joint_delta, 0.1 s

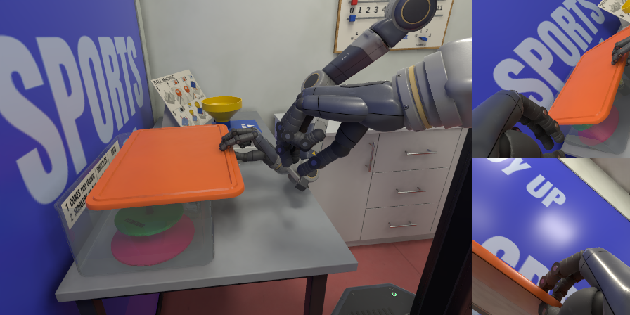R joints 19 44 -114 54 -80 -88 140, 602 -60 173, 100 4 -9, 9 4 100, 0, tips 17 42 122, 29 57 125, 7 56 124, -10 43 56, -22 42 51. L joints 80 54 -70 100 91 -58 -45, 518 267 283, 40 -24 -88, -61 65 -45, 6, tips 15 -36 125, 24 -57 125, 6 -58 125, -10 -41 66, -22 -39 60. Torso joints 689. Base. Camera 624 585 435, -7 -91 -40, -100 9 -3

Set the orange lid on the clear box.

R530492475547497491467501t503535479i491481491m498480488r500500500l501500500 L500499499499500500499499t499500500i501499500m500500500r500500500l501500500 B500500500
